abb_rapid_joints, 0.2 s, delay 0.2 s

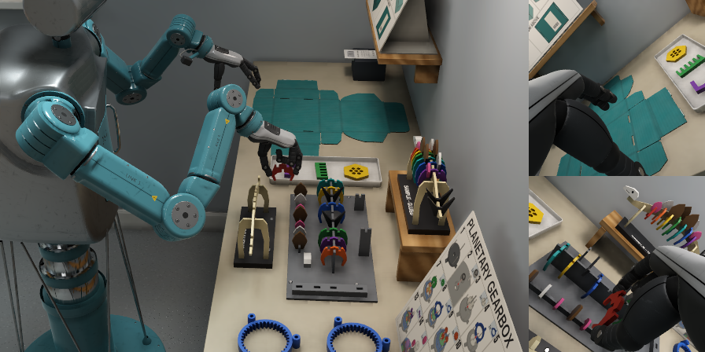R joints 56 12 -44 109 8 -108 53, 548 -90 162, 10 -1 -100, 98 -16 10, 30, tips 15 16 124, 15 77 125, 6 44 63. L joints 24 39 3 137 33 -96 26, 471 307 187, 20 0 -98, -98 0 -20, 96, tips 15 12 123, 21 -106 124, 4 -106 125. Torso joints 278. Base. Camera 360 -1424 1013, 9 84 -54, 99 -11 0
T_ROB_R: MoveAbsJ [55.7,12.4,-44.3,109.1,8.1,-108.0,53.0], vmax, fine, tool0;
T_ROB_R: g_MoveTo 30.2;
T_ROB_R: Set_thumb [15.3,15.7,124.1];
T_ROB_R: Set_index [15.2,77.4,125.1];
T_ROB_R: Set_middle [6.2,44.5,63.1];
T_ROB_L: MoveAbsJ [23.9,38.6,2.6,136.6,33.4,-96.2,25.6], vmax, fine, tool0;
T_ROB_L: g_MoveTo 96.0;
T_ROB_L: Set_thumb [15.2,12.0,123.1];
T_ROB_L: Set_index [21.2,-105.6,124.2];
T_ROB_L: Set_middle [4.1,-106.2,125.3];
Set_torso [277.8];
Set_base [0.0,0.0,0.0];

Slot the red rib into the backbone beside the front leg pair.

T_ROB_R: MoveAbsJ [60.9,18.0,-60.1,117.7,15.9,-112.0,71.5], vmax, fine, tool0;
T_ROB_R: g_MoveTo 15.4;
T_ROB_R: Set_thumb [16.1,29.3,122.2];
T_ROB_R: Set_index [16.4,64.2,123.3];
T_ROB_R: Set_middle [6.2,44.9,62.8];
T_ROB_L: MoveAbsJ [24.0,38.6,2.5,136.6,33.3,-96.3,25.6], vmax, fine, tool0;
